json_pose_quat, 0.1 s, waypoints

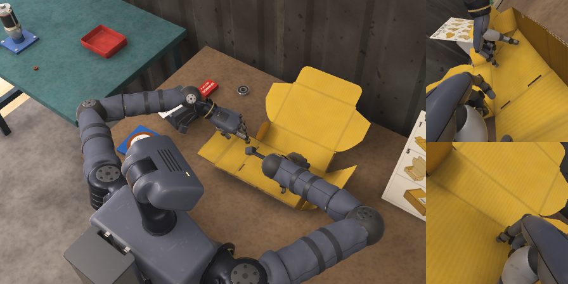R 536 -35 15, 5 0 -100, 100 0 5, 61, tips 5 -11 122, 14 86 128, 7 45 63, -10 43 56, -22 42 51. L 534 177 49, 27 -21 -94, -10 97 -24, 41, tips 15 -8 117, 15 -85 118, 6 -43 74, -10 -40 66, -21 -39 59. Base. Camera -282 -552 1370, 44 46 -77, 64 -77 -9
{"right": {"position": [0.536, -0.035, 0.015], "rotation": [0.016, 0.707, 0.706, 0.019], "gripper": 0.061, "thumb": [0.005, -0.011, 0.122], "index": [0.014, 0.086, 0.128], "middle": [0.007, 0.045, 0.063], "ring": [-0.010, 0.043, 0.056], "little": [-0.022, 0.042, 0.051]}, "left": {"position": [0.534, 0.177, 0.049], "rotation": [0.131, -0.065, 0.983, -0.114], "gripper": 0.041, "thumb": [0.015, -0.008, 0.117], "index": [0.015, -0.085, 0.118], "middle": [0.006, -0.043, 0.074], "ring": [-0.010, -0.040, 0.066], "little": [-0.021, -0.039, 0.059]}, "base": [0.000, 0.000, 0.000]}

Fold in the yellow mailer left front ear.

{"right": {"position": [0.537, -0.036, -0.007], "rotation": [0.012, 0.708, 0.706, 0.014], "gripper": 0.046, "thumb": [0.015, 0.010, 0.127], "index": [0.016, 0.080, 0.128], "middle": [0.007, 0.044, 0.064], "little": [-0.021, 0.041, 0.052]}, "left": {"position": [0.496, 0.235, 0.048], "rotation": [0.033, -0.053, 0.991, -0.121], "index": [0.016, -0.085, 0.118]}}
